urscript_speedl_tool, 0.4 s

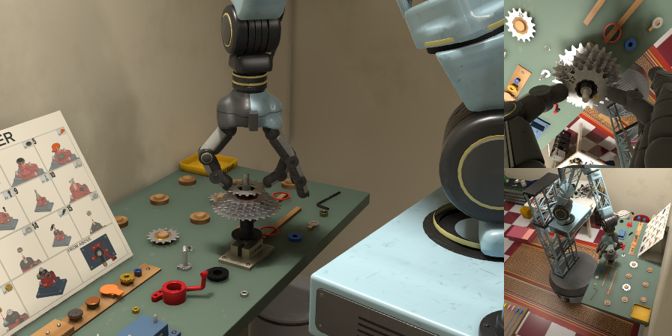R -8 469 1133, -2 100 2, 99 2 12, 54, tips 0 -40 164, 30 95 176, 0 37 166, -30 95 176. Camera 618, 0 36 93, 100 0 0

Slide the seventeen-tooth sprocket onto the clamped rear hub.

speedl(in_tool([0.000, 0.000, 0.010, 0.00, 0.00, 0.00]), a=5)
rq_move(190)
set_thumb([0.000, 0.000, 0.000])
set_index([0.000, 0.000, 0.000])
set_middle([0.000, 0.000, 0.000])
set_ring([0.000, 0.000, 0.000])
